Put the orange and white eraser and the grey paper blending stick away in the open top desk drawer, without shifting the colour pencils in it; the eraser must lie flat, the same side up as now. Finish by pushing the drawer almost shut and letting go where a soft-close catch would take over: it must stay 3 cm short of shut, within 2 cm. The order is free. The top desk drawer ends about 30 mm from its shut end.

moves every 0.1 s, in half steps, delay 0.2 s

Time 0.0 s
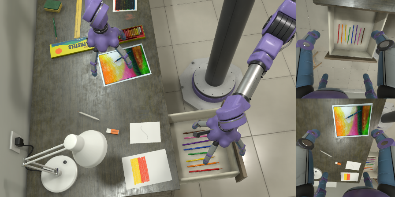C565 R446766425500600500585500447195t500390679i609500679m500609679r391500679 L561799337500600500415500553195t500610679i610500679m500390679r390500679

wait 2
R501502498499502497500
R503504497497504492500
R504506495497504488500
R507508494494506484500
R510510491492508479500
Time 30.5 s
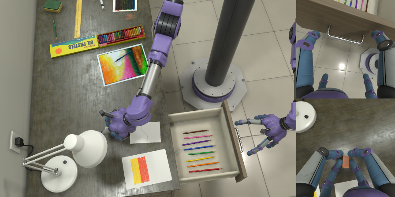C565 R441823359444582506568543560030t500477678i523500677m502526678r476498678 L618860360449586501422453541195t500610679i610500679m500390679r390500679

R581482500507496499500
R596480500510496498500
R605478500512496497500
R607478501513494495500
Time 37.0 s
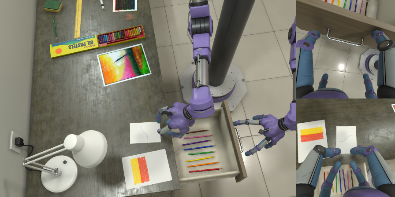C565 R505814358446584499558538572047t500467679i533500679m500533679r467500679 L615860360447585501423451541195t500608679i610500679m500390679r390500679

L443506495499496506500
L431506492497496507500t500503499
L421508492496496509500t500504499
L412508492498494510500
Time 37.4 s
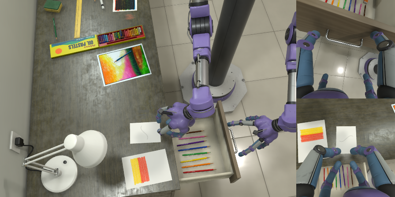C565 R505814358446584499558538572047t500467679i533500679m500533679r467500679 L604861359442582500425447541195t500607680i610500679m500390679r390500679

L404506491498492510500t500505498
L399506491499492508500
L399504491497490507500t500505498
L400504494497490507500t500505498
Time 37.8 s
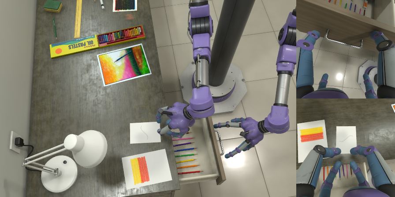C565 R505814358446584499558538572047t500467679i533500679m500533679r467500679 L584863358437577497428442538195t500608679i610500679m500390679r390500679

L400502494498490506500t500505498
L405502493498488506500
L408500495498488504500t500505498
L417502496499490502500t500505499
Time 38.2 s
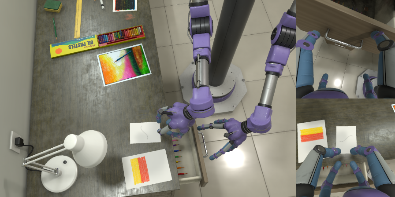C565 R505814358446584499558538572047t500467679i533500679m500533679r467500679 L564864356433574492429439534195t500610679i610500679m500390679r390500679

L425500496499490502500
L436500496499490502500t500504499
L446498498499492502500
L457500499498494499500t500502499
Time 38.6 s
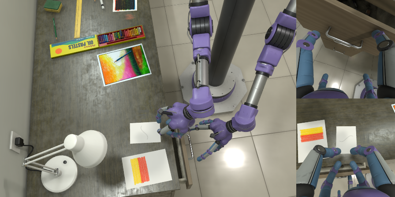C565 R505814358446584499558538572047t500467679i533500679m500533679r467500679 L550864356432573488428438530195t500611679i610500679m500390679r390500679

L466500498498494499500
L474500500t500501499
L483500499500496500500
hold
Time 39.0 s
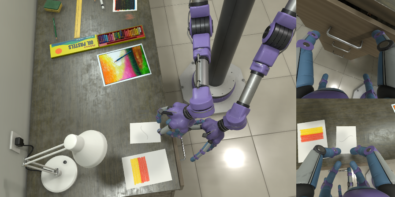C565 R505814358446584499558538572047t500467679i533500679m500533679r467500679 L541864355432572484427438528195t500612678i610500679m500390679r390500679

Lt500501500
L498500499501500498500t500501500
Lt500501500
Lt500500499
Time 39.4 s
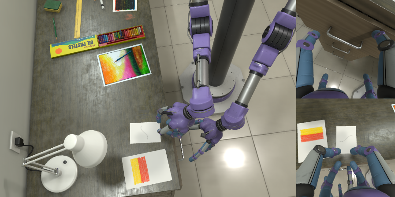C565 R505814358446584499558538572047t500467679i533500679m500533679r467500679 L540864355432572483427437527195t500611678i610500679m500390679r390500679

L500502500t500500499
L504502500t500499500
L516502498
L533502499501502498500
L550498500501506498500
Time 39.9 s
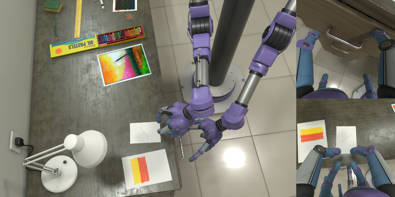C565 R505814358446584499558538572047t500467679i533500679m500533679r467500679 L540864355433572484427438527195t500610678i610500679m500390679r390500679

L565494502501510498500
L575488504501510498500
L570484504501510498500
L557484503501508498500
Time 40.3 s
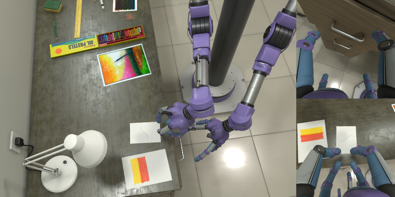C565 R505814358446584499558538572047t500467679i533500679m500533679r467500679 L552863355433573487427439530195t500610678i610500679m500390679r390500679

L539488501
L519494502
hold
hold
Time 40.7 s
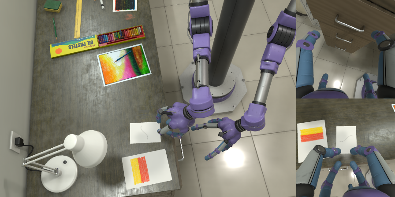C565 R505814358446584499558538572047t500467679i533500679m500533679r467500679 L563860356434574490427440533195t500610678i610500679m500390679r390500679

hold
hold
hold
hold
